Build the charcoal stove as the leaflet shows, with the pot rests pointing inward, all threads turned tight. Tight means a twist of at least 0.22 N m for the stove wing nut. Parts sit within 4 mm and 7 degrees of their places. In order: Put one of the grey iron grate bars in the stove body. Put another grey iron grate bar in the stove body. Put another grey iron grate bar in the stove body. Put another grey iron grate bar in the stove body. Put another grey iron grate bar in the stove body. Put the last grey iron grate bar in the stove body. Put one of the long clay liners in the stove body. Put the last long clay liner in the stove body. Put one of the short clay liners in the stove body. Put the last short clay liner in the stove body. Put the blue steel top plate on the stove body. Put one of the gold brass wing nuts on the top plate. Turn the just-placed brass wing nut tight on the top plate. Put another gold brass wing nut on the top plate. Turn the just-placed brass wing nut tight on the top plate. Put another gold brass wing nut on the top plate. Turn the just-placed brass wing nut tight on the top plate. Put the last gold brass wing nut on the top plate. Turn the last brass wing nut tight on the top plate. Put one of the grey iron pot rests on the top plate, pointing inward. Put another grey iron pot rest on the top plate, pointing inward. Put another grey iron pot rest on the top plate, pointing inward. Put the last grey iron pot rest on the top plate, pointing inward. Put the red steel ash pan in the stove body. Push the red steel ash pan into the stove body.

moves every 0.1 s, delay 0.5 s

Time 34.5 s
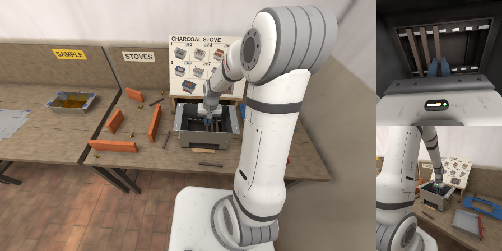C551 R526645372500600500400500507009e534520308

hold
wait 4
R500489499
R498478500500501500509
R491467504500502501500
R481463509500504501500
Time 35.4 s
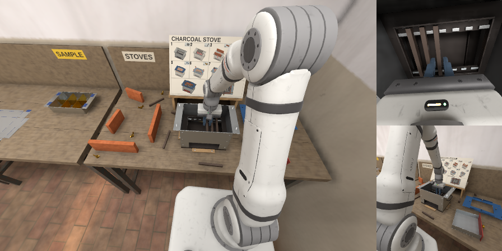C551 R526645372500600501400500507019e534520308

R472462513500506501500
R465464516500507501500
R461467518500508502500
R458470519500510502500
R455476520500512502500
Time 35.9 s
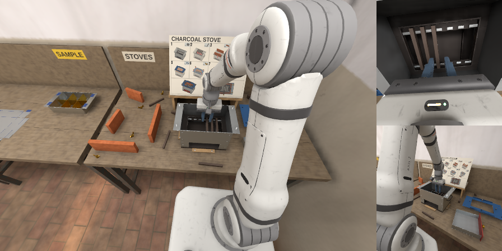C551 R522634374499600501400499510028e534517301

R452482521500513502500
R451490522500514503500
R451496522501515503500
R452501525501516503500
R454504529502515503500
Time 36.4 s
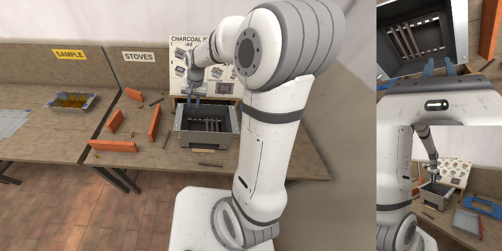C551 R504618382497600501403497524028e530518301

R458507535502514503500
R462508539502513502500
R467510543501512502500
R470511545501510502500
R472514545501509502500
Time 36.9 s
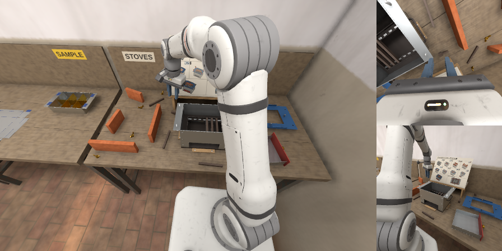C551 R477615396493600504414492551028e517526313

R473517544502509501500
R476525541502509501500
R480533537502508501500
R484542529501506501500
R488547522501504501500
